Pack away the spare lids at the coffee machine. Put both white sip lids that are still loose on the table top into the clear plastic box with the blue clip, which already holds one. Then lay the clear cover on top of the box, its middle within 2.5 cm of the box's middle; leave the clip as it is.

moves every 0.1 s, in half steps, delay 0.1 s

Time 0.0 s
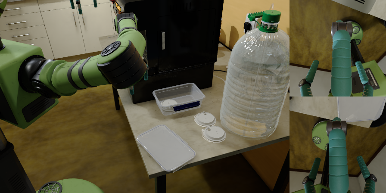C535 R482622443500600500588500452102e485564373 L430575525500600500588500452102e367538501

hold
R512508500500498500500
R532518499500494500500
R558534498500490500500
R582546496500486500500
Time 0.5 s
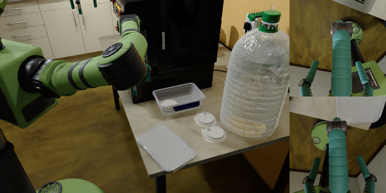C535 R488625443500600500589500455102e486566373 L429575525500600500588500452102e367538501

R596556496500484500500
R603558497500482498500
R605560497500482498500
R605560497499482496500
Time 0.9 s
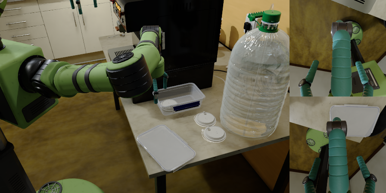C535 R506636443499600500594501465102e489573375 L430575525500600500588500452102e367538501

R604560495500482498500
R605560497500482498500
R605560497502482498500
R607560497501482496500
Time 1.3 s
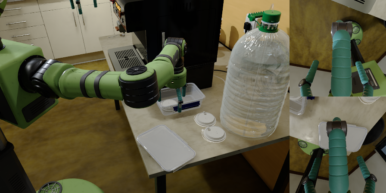C535 R525647442500600500597500476102e494587379 L430575525500600500588500452102e367538501

R607560497499482496500
R605560497499482496500
R601564498500482498500
R599568498500482498500
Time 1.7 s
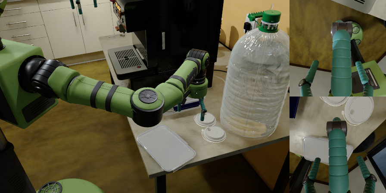C535 R545658441500600501599500488102e497609390 L430575525500600500588500452102e367538501

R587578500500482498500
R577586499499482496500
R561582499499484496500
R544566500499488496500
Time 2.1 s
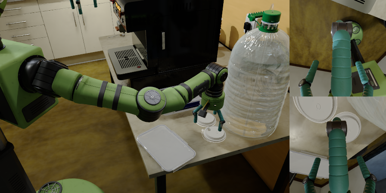C535 R559674441500600501600500499102e498616406 L430575525500600500588500452102e367538501

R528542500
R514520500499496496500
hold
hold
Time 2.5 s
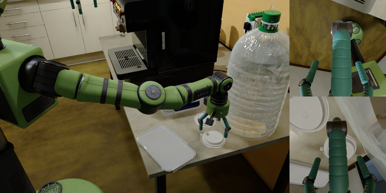C535 R563679441501600501600499503102e498616412 L430575525500600500588500452102e367538501

hold
R494500485500502500500
R488500471498502502500
R482500462
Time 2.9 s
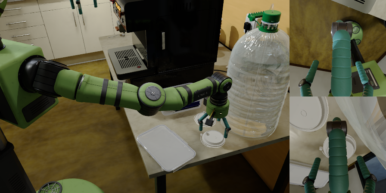C535 R562679438501600500600499502102e498617409 L430575525500600500588500452102e367538501

R483498466
R489498477500500502500
hold
hold
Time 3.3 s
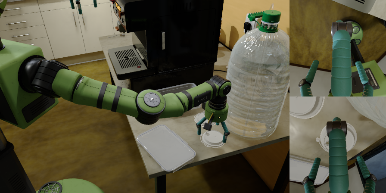C535 R560679433500600500600500502102e497617402 L429575525500600500588500452102e367538501

hold
hold
R504512501
R506522501
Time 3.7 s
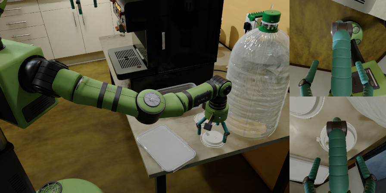C535 R560679434500600500600500502102e497617403 L429575525500600500588500452102e367538501

R505528503
R502528502
R500526502
R502522500
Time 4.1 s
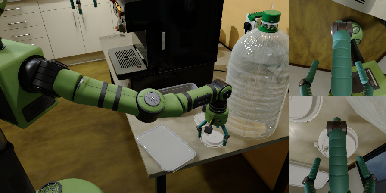C535 R560685434500600500600500502102e497619406 L430575525500600500588500452102e367538501

R500514500
hold
hold
R502498500500500500483
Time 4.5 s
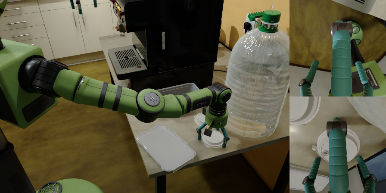C535 R560687434500600500600500502102e497619407 L430575525500600500588500452102e367538501

hold
R500500500
hold
hold
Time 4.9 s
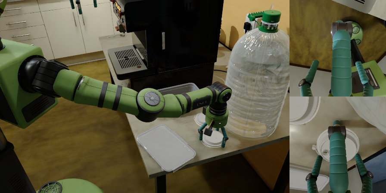C535 R561686434500600500600500502091e497619407 L429575525500600500588500452102e367538501

hold
R492484511500506500500
R481466525500514500500
R466448547500522500500
R451444566500528500500
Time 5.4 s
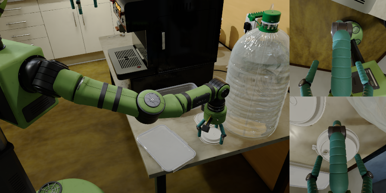C535 R558681438500600500600500494091e497619404 L430575525500600500588500452102e367538501

R443442579500534500500
R439444584500534502500
R438446588502534502500
R436448588502534502500e503502532
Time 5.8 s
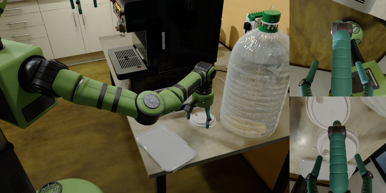C535 R547670453500600500596500473091e497619404 L430575525500600500588500452102e367538501

R434460590500536502500
R433474593500536502500
R433490597500536500500
R433498597500534500500
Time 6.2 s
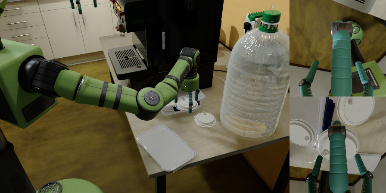C535 R534665470500600500588500452091e496622413 L429575525500600500588500452102e367538501

R431504597500534500500
R434504590500532500500e487508563
R444504575502528500500e491502550
R461502554502520500500e493500535
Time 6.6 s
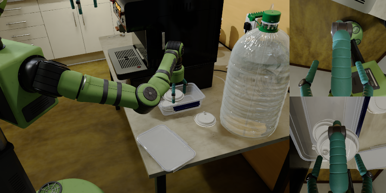C535 R521665488500600500574499433091e493624425 L429575525500600500588500452102e367538501

R478502529502512502500
R492502511
hold
hold
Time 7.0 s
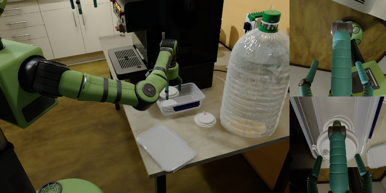C535 R519666491500600500572500431091e493625428 L430575525500600500588500452102e367538501

hold
R500518502
R500536502
R500556502
R500560500
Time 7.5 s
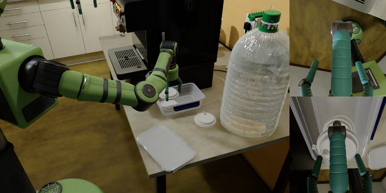C535 R519670491500600500572500431091e492627428 L429575525500600500588500452102e367538501

R500556500
R500542500
R500534500
R500528500500500498510
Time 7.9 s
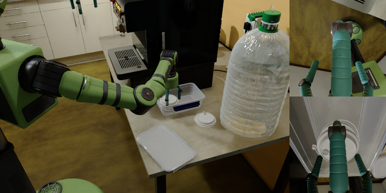C535 R519679491500600500572500431091e490630428 L430575525500600500588500452102e367538501

R500518500500500500506
hold
R500500500500500500500
hold
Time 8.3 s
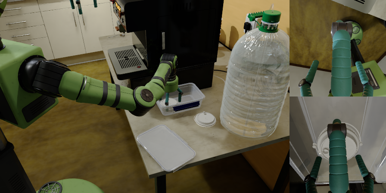C535 R519682491500600500572500431097e490630428 L430575525500600500588500452102e367538501

hold
R500480500
R500454500500498500500
R502422500500492500500
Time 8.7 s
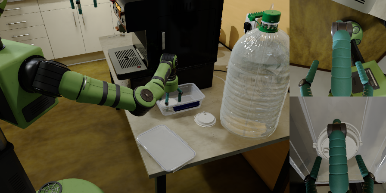C535 R519680491500600500572500431097e490629428 L430575525500600500588500452102e367538501

R507408495500486498500
R533422477500476498500
R562452455499470496500
R586482439500468498500
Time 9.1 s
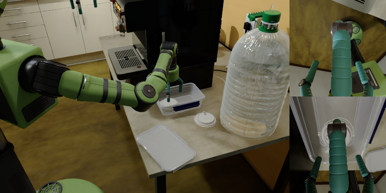C535 R523666489501600500579499439097e494623426 L429575525500600500588500452102e367538501

R594498434501468496500
R596504434501468496500
R594504434501468496506
R594506434499470496500
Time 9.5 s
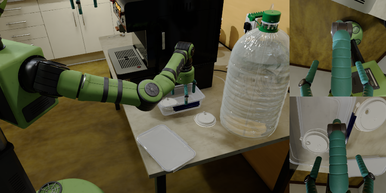C535 R540665477503600501590498457097e497618420 L430575525500600500588500452102e367538501

R590514437499470496500
R577540446499476496500
R557564461499482496500
R529572480
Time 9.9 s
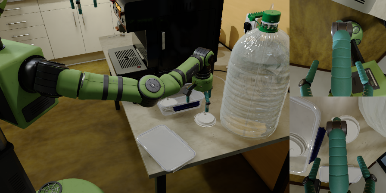C535 R556669466504600502596497474102e497615422 L430575525500600500588500452102e367538501

R513560494
R502536500
hold
hold
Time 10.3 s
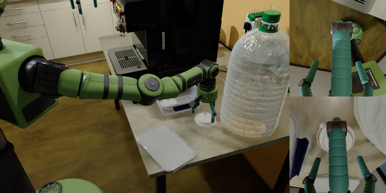C535 R558679464505600502597495476102e496617425 L430575525500600500588500452102e367538501

hold
hold
R500516502
R502530502
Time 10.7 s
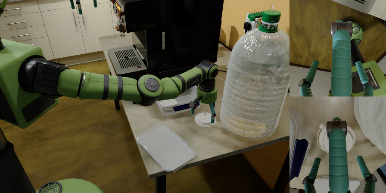C535 R558680464506600502597495476102e496617425 L430575525500600500588500452102e367538501

R500538502
R502534500
R500522500
hold
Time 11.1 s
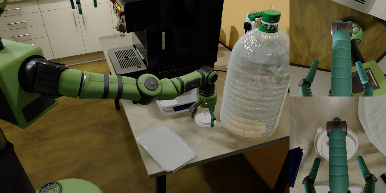C535 R558686464505600502597495476102e495618428 L430575525500600500588500452102e367538501

hold
R500500502500500500483
hold
hold
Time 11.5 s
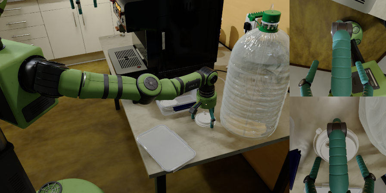C535 R558685464505600502597495476089e495618429 L429575525500600500588500452102e367538501

hold
hold
hold
hold
R504482499500504498500
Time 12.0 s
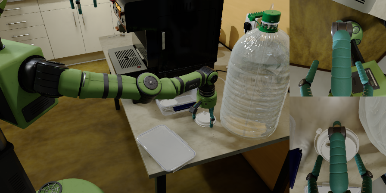C535 R558686464505600502597496476089e495618429 L429575525500600500588500452102e367538501

R506454497500510498500
R509418493500518500500
R505398493502524502500
R478406515502528500500
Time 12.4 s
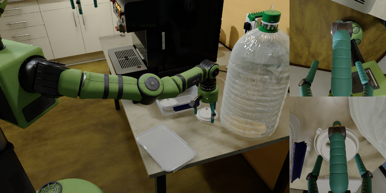C535 R560673463506600502594495467089e497615425 L430575525500600500588500452102e367538501

R445434538500530500500e505500467
R416468559498530500500
R403492567498528502500
R395504572501526504500
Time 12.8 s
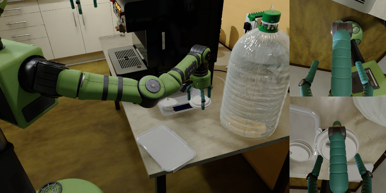C535 R547664472507600500586494449089e497617420 L430575525500600500588500452102e367538501

R395506572500524502500
R395506572500524502500
R399506569500524502500
R417506558500520502500
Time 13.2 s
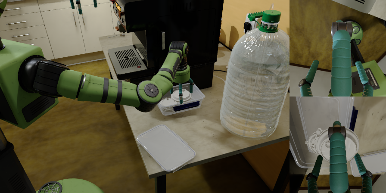C535 R528665485507600500577495436089e494623424 L430575525500600500588500452102e367538501

R440504543500516502500
R467502523
hold
R496500503
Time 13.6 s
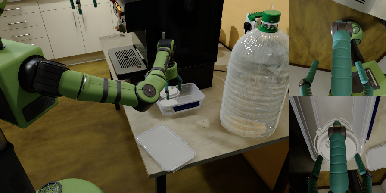C535 R520665491506600499572495431089e493625428 L429575525500600500588500452102e367538501

hold
hold
R500516500
R500532500
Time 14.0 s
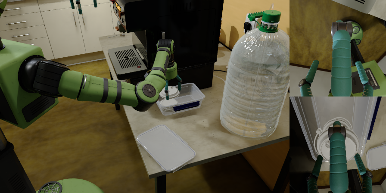C535 R520666491506600499572495431089e492625428 L429575525500600500588500452102e367538501

R500550498
R502556498
R502550500
R500538500
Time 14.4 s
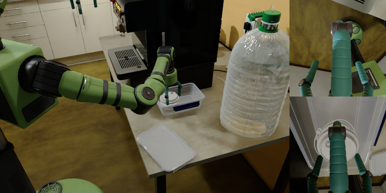C535 R520675491506600499572495431089e491628427 L430575525500600500588500452102e367538501

R500528500
R498524500500500500510
R500516500500500500507
R500508500
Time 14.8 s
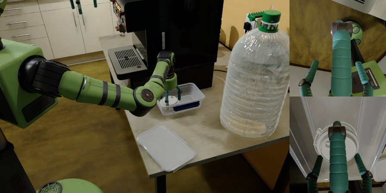C535 R520680491506600499572495431097e490630427 L430575525500600500588500452102e367538502

hold
R500500500
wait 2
R500476500
R500448498
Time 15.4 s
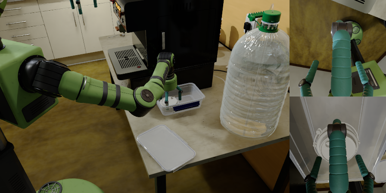C535 R520680491506600499572495431096e490630427 L430575525500600500588500452102e367538501

R498418488500498500500
R496410470500496500500e526460468
R491434435500490502500e532460427
R485472399499484504500e526468389
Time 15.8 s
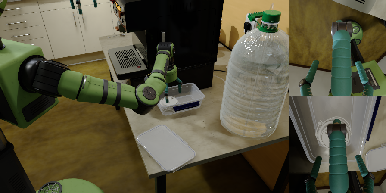C535 R519664486506600500574495433096e494624421 L429575525500600500588500452102e367538502

R480504378499482504500
R482510373499480504500
R480518374499480504500
R480524376499480506500
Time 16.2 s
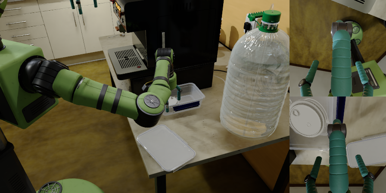C535 R516666463505600500582496443096e496617396 L430575525500600500588500452102e367539501

R479536380499480506500
R479542384499480504500
R479546386499480504500e484314462
R480542390499482504500
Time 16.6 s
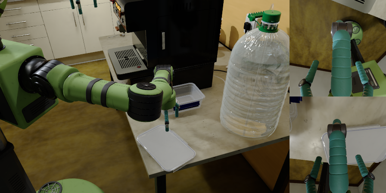C535 R512673441502600500589498454096e495587380 L430575525500600500588500452102e367539501

R486536405501486504500
R490526429501490504500
R496516458
hold
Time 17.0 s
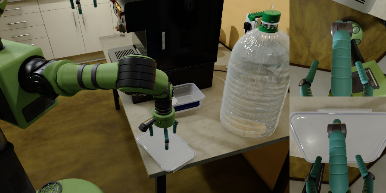C535 R510679427500600500592500460096e492574379 L430575525500600500588500452102e367539501

hold
hold
hold
R500512500
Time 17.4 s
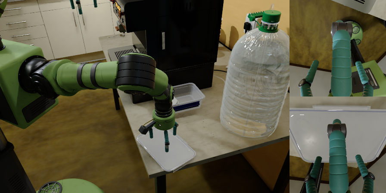C535 R510679427500600500592500461096e492574379 L430575525500600500588500452102e367539501

R500524498
R500530498
R500526498
R498516502500510500500
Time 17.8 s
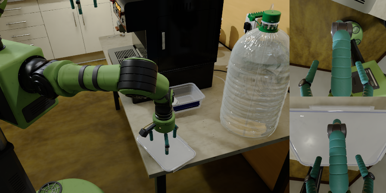C535 R510684426500600500592500461096e493578379 L430575525500600500588500452102e367539501

R495508505500522500500
R489506508500538500500
R487506510500550500500
R486506512500558500500
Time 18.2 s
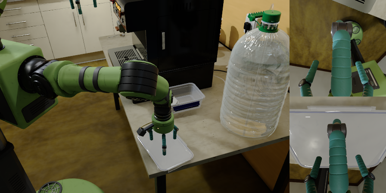C535 R508684428500600500582500443097e493579379 L429575525500600500588500452102e367539501

R486506512500562500500
R486506514500562500500
R486506514500562500500
R486506512500562500500
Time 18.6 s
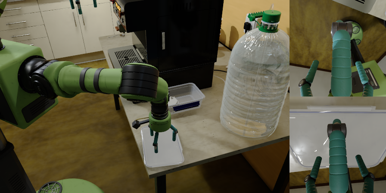C535 R506684430500600500555500416097e493581379 L429575525500600500588500452102e367539501

R486506512500564500500
R486506512500564500500
R486506512500562500500
R486506512500560500500
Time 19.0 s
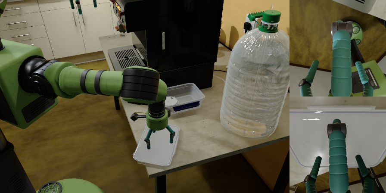C535 R503684432500600500518500402097e494583379 L429575525500600500588500452102e367539501

R488506512500558500500
R489506510500550500500
R493506507500538500500
hold
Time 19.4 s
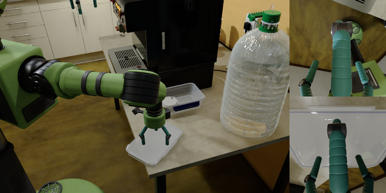C535 R501684434500600500487500401097e494585379 L429575525500600500588500452102e367539501

R498506500500510500500
hold
hold
hold
R499482496
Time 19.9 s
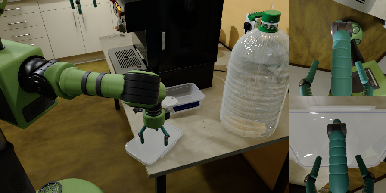C535 R501684434500600500484500401097e494585379 L429575525500600500588500452102e367539501

R497460492504504501500
R492448487522514499500
R483454478542526498500
R477462469556534498500
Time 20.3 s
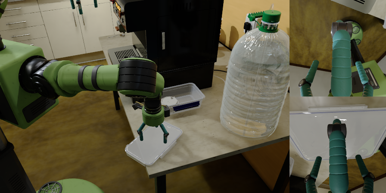C535 R499677432501599512476512404096e489570377 L430575525500600500588500452102e367539501

R474466463564538499468
R472470460567538504500e443446458
R470472462570536510460e462468473
R468474460571534514500e484490486
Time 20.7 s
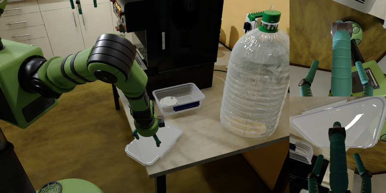C535 R494671425507586551454548425063e479558370 L429575525500600500588500452102e367538502

R472476460571534514500
R472480458569530516500
R472486458570526520500
R468494460568528521500
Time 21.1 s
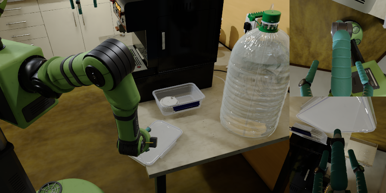C535 R489666417513556581436568464056e480564367 L429575525500600500588500452102e367539502

R465504465563536519500
R466512473555546516500e549634515
R466520477547556515500e552654539
R469528478540562514500
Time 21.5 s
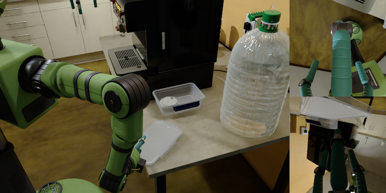C535 R482667411532526591424565508056e488587369 L429575525500600500588500452102e367538501

R466534477537566515500e509674537
R471538482532552510500e484644514
R478542485525536506500e466604489
R487544492518524501500e458574474
